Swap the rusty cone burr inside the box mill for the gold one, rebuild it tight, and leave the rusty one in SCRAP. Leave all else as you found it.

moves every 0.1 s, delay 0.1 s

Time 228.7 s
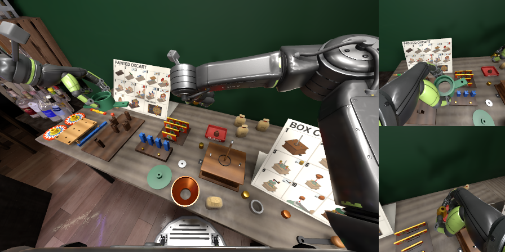C547 R506579357476587543587500549014t518526608i517564609m506545563r490542556l478542551e568526305 L429561335550587498497500400052t515488624i524420625m506420625r490457556l478458551e368548249 E500547

R501497495 B466507458
B455510446
B447512438
B445513435
B448512438
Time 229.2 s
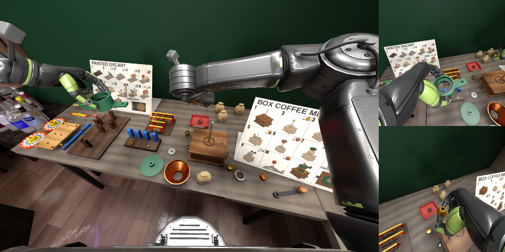C547 R505579356476587543587500549014t518526608i517564609m506545563r490542556l478542551e566525310 L429560334550587499497500400052t515488624i524420625m506420625r490457556l478458551e367548249 E500547

B456510446
B466507458
Rt499511494i502487494r500501500 B479504474
hold
hold
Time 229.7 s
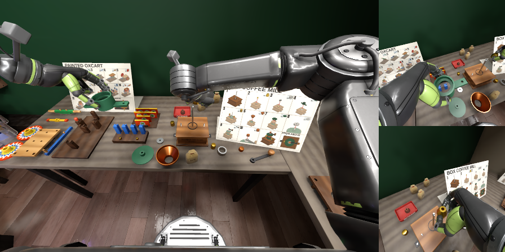C546 R506579357476587543587499549014t518526608i517564609m506545563r490543556l478542551e568526308 L429560336550587499497500400052t515488624i524420625m506420625r490457556l478458551e368548252 E500547

hold
hold
R500497496500500500500
hold
hold
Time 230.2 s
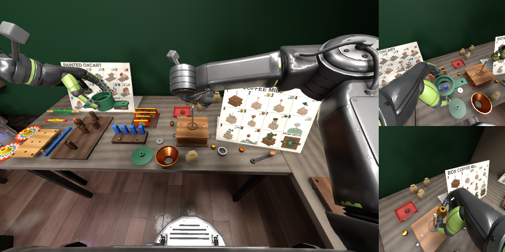C547 R505579356476587542587500549013t517526608i517564609m506545563r490543556l478542551e568526305 L429560335550587498497500400052t515488624i524420625m506420625r490457556l478458551e368548250 E500547

R502499500
hold
hold
R501503500
R501508501 Lt502471494i499517497m500514496
